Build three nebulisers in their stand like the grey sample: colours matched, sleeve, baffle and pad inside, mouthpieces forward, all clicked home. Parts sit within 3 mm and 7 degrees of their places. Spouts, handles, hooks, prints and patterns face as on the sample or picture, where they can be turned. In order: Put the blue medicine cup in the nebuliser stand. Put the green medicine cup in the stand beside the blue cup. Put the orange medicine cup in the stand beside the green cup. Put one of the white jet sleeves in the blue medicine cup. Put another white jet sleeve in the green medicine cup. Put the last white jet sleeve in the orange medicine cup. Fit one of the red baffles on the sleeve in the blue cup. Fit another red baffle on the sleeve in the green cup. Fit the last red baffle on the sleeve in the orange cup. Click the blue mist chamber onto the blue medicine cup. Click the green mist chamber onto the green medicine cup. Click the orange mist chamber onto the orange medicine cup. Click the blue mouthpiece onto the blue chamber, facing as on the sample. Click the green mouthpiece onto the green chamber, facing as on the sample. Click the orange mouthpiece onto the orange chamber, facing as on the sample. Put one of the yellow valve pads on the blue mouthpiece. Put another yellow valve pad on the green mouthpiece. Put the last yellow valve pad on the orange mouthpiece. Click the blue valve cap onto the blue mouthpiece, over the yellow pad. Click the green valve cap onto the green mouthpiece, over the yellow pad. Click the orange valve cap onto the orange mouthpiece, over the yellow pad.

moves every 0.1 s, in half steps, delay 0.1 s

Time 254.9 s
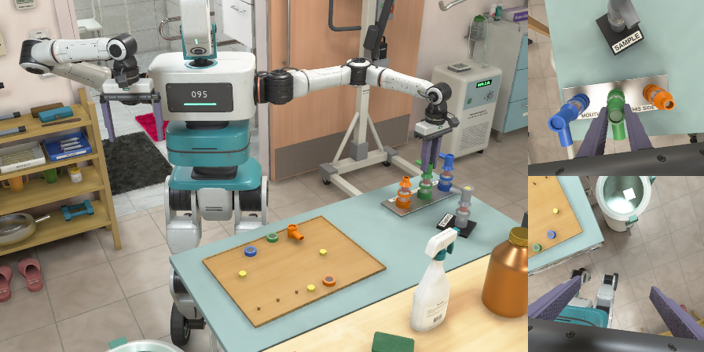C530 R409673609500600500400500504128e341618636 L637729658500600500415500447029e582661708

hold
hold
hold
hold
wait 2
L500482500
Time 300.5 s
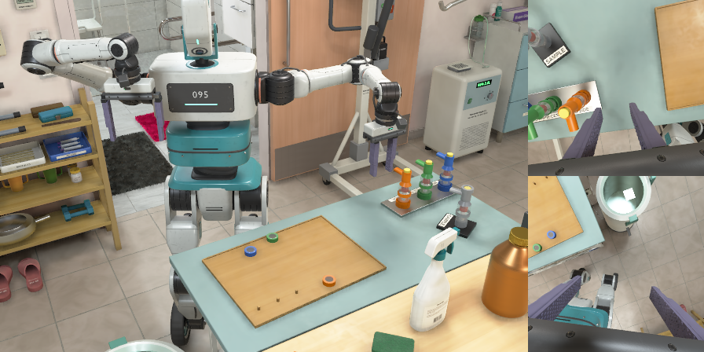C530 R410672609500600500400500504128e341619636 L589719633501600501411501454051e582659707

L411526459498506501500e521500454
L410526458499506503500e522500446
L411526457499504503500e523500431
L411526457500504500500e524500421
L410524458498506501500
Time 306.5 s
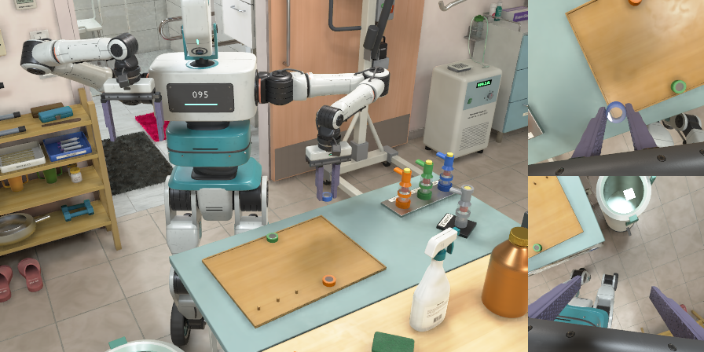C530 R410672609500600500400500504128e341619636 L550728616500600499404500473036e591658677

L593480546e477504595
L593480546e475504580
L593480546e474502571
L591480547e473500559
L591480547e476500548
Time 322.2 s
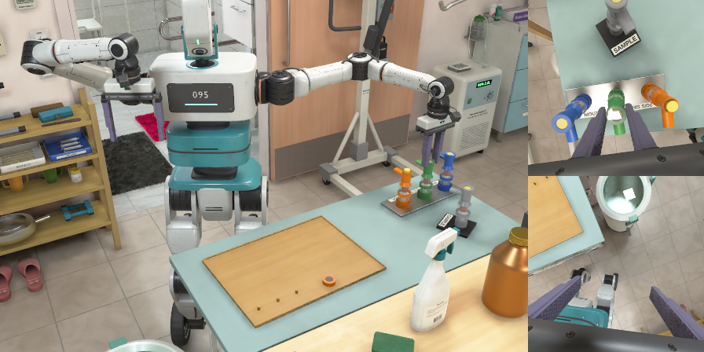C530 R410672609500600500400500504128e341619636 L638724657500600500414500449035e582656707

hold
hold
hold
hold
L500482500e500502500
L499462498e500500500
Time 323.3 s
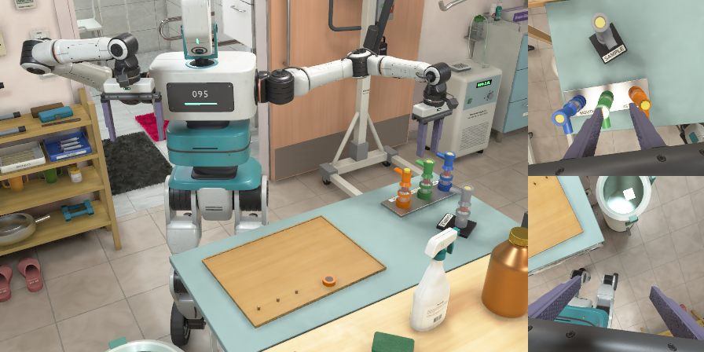C530 R410672609500600500400500504128e341618636 L630711648501600500414501449050e582653706

L432526422e513510473
L431528421e514508470
L431528421e515506464
L432528422e518506453
L432528422e517506452
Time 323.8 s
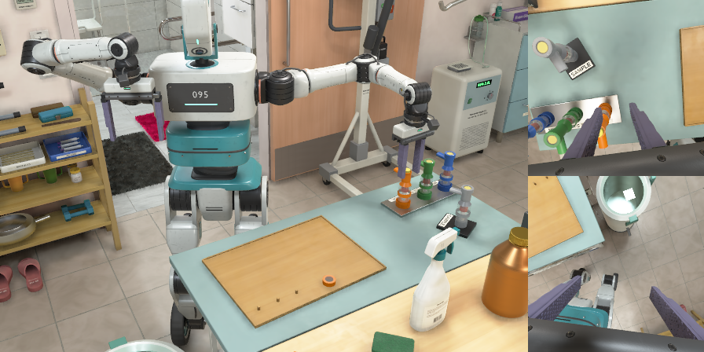C530 R410672609500600500400500504128e341619636 L611718626501600500414501449050e586654699

L432528422e517508444
L433528424
L432528422
L432528422
L432528422
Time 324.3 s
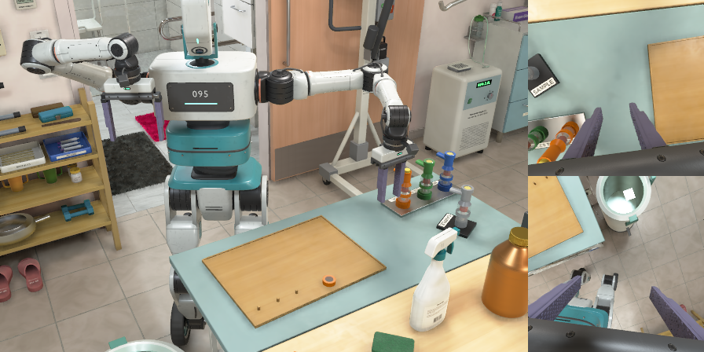C530 R410672609500600500400500504128e341618636 L591726605500600501414501449050e590656682

L432528422
L432528422
L432528422
L432528422
L432528422
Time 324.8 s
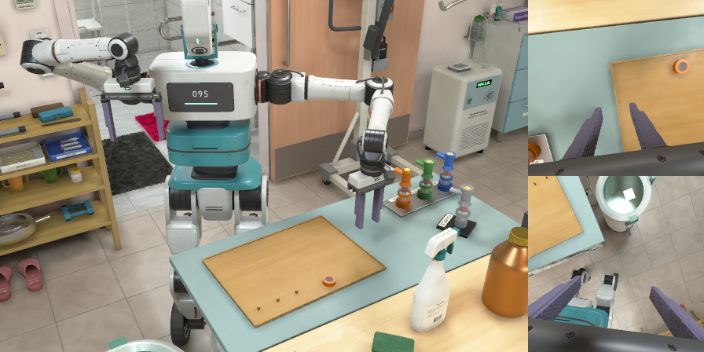C530 R410672609500600500400500504128e341618636 L572734583500600501414501449050e590660658

L434526421
L434526421
L432528422
L434530426
L442528435e455512432
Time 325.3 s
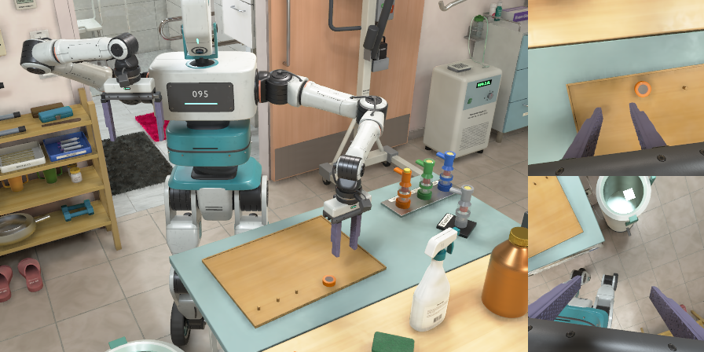C530 R410672609500600500400500504128e341618636 L553742561500600501414500449050e581666633

L451526445
L469522463
L484518482
L493510493
hold
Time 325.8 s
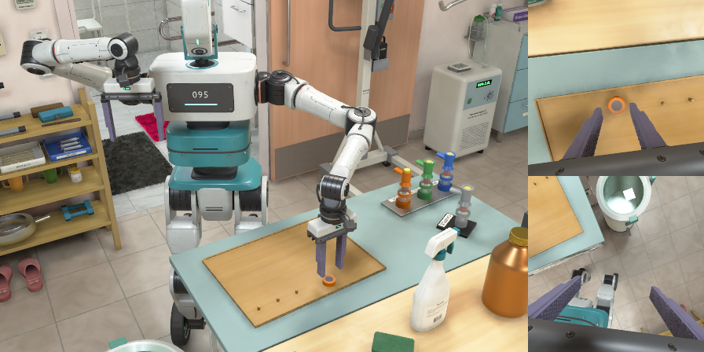C530 R410672609500600500400500504128e341619636 L543748551500600501414500449050e571669620

hold
hold
L502512499
L502526499
L500536500
L500536500
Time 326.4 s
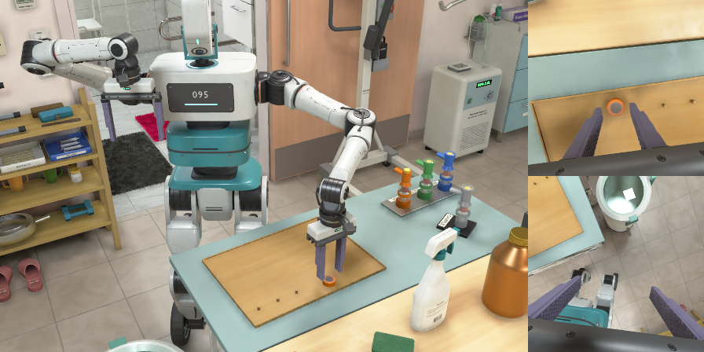C530 R410672609500600500400500504128e341619636 L543751550500600500414500449050e570670619

L500528500
L500516500
L500508500
hold
hold
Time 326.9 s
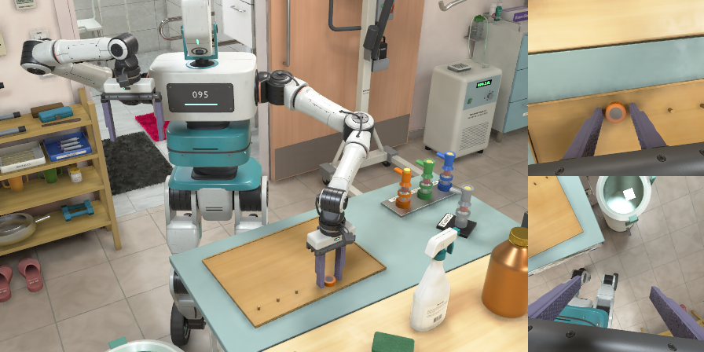C530 R410672609500600500400500504128e341619636 L543757550500600500414500449050e569673619

hold
L500500500500500500475
hold
hold
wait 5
L500482500
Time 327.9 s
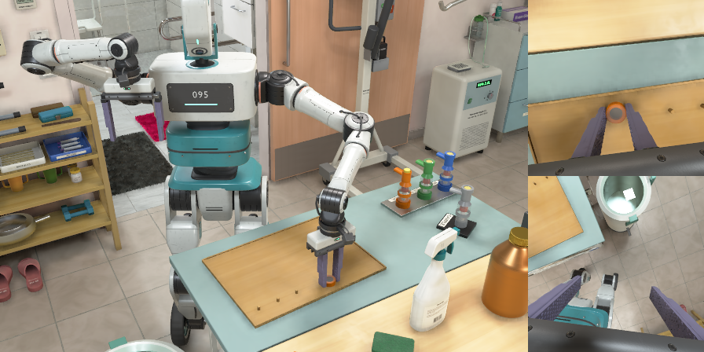C530 R410672609500600500400500504128e341619636 L543757550500600500414500449036e569673619

L503462505
L518446524
L537438548
L552448567
L558464577
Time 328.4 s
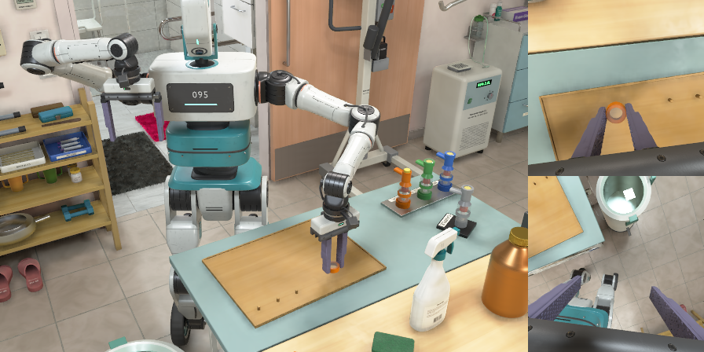C530 R410672609500600500400500504128e341619636 L548746556501600499414500449036e575668625

L560472580
L561472582
L561472582
L561472582
L562472579
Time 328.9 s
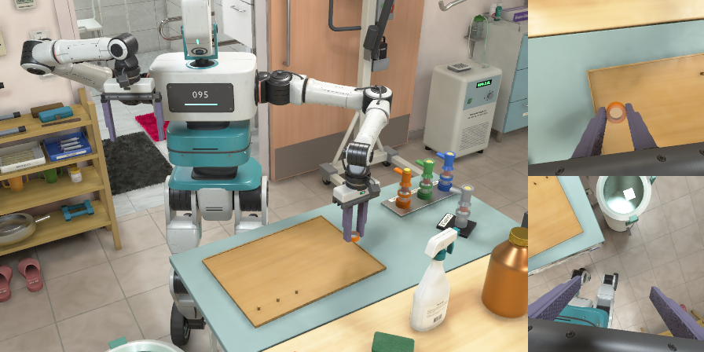C530 R410672609500600500400500504128e341619636 L565737578500600499414500449036e588662649

L562472579
L560472580
L560472580
L563472581e496492588
L563472581e489494585
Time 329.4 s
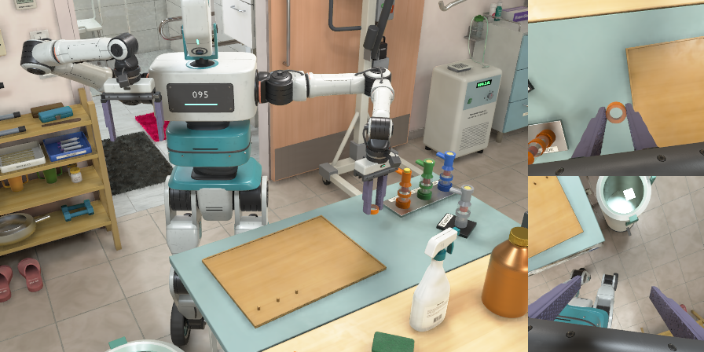C530 R410672609500600500400500504128e341619636 L582729600500600500414500449036e591656675

L560472580e485490581
L560472580e482492573
L562472579
L562472579
L563472581
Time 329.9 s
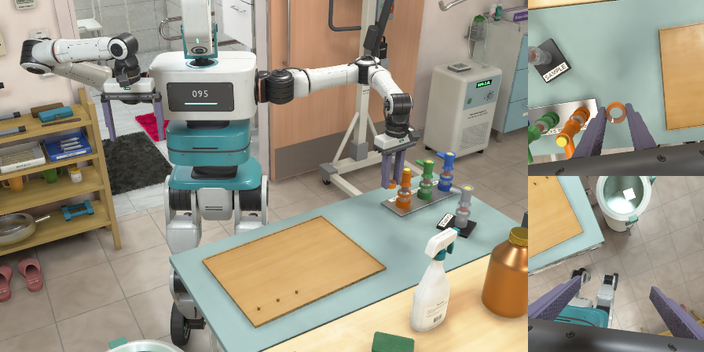C530 R410672609500600500400500504128e341618636 L599721623500600500414500450036e586654697

L561474578
L554484570e480500539
L545496559e483502530
L528508537e490504518
L512516516
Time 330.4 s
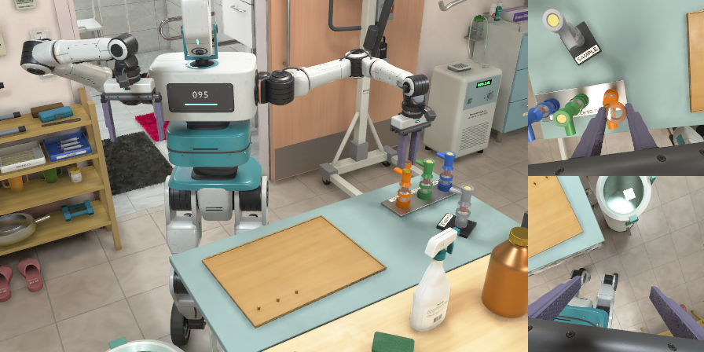C530 R410672609500600500400500504128e341619636 L615716643500600500414500449036e580653710

L505514504
hold
hold
hold
L499506498
L499514498
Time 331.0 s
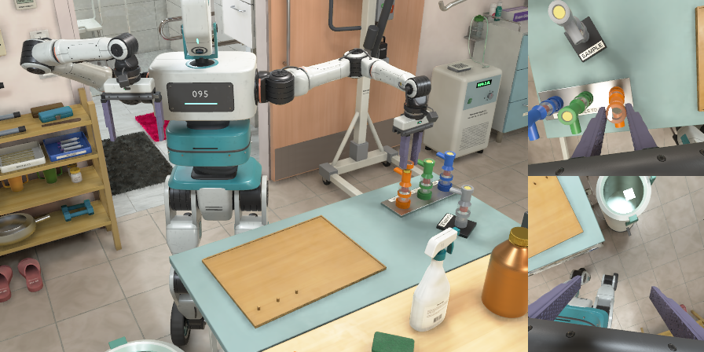C530 R410672609500600500400500504128e341618636 L616718645500600500414500449036e580654711

L499520498
L500522500
L500522500
L500520500
L500520500
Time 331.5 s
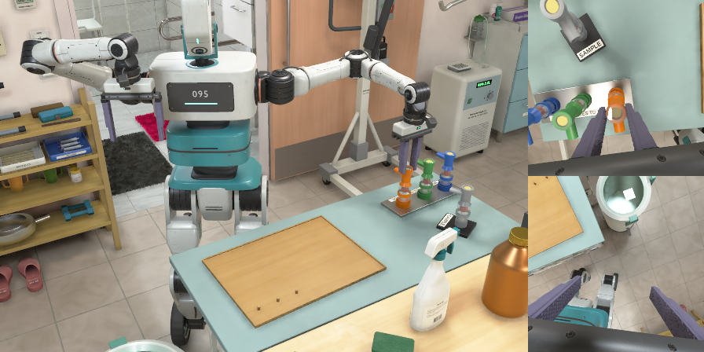C530 R410672609500600500400500504128e341618636 L616724645500600500414500449036e580654711

L501528502
L500532500
L503536501
L503538501
hold
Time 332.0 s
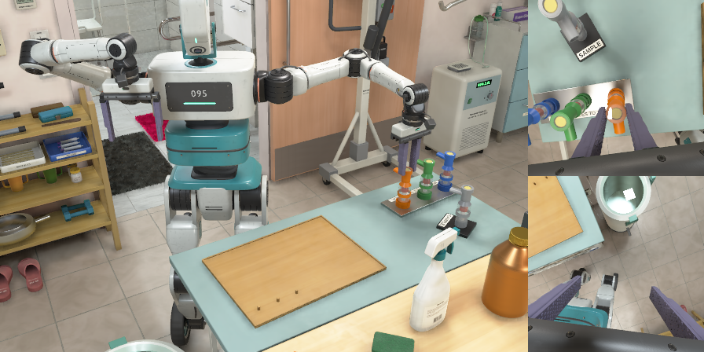C530 R409672609501600500400501504128e341618636 L616724645501600500414501449036e580654711

hold
L501520502
L501504502499500503511e498506504
L501500502
L500500500
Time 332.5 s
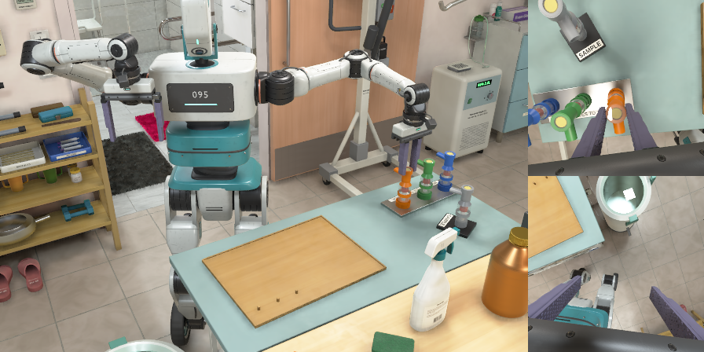C530 R410673609500600500400500504128e341619636 L616724645500600500414500449036e580654711

hold
hold
hold
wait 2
L500486500
L500468500500500500533
